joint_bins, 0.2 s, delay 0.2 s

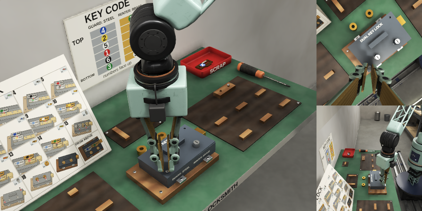R joints -18 43 92 -1 45 96, 830 248 98, 0 -2 -100, -98 -21 1, 13. Torso joints 89. Base. Camera 619 887 750, 26 -77 -59, -96 -26 -8

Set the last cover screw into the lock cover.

128 128 128 128 128 128 18 128 128 128 128
